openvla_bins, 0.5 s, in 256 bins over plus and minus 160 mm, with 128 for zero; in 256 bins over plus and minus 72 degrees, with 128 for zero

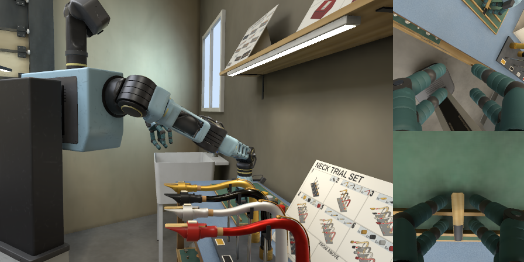R 196 315 1231, -2 100 7, 14 7 -99, 26, tips 19 -21 131, 19 21 131, -19 21 131, -19 -21 131. L -142 57 1313, 39 89 -22, 54 -42 -73, 31, tips 19 24 131, 19 -23 131, -19 -23 131, -19 23 131. Base. Camera 427, 1 -100 -7

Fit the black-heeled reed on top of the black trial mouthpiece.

128 129 128 128 128 128 0 128 132 127 128 122 126 128 122 126 128 134 126 128 128 128 128 128 128 69 128 128 128 128 128 128 128 128 128 128 128 128 128 128 128
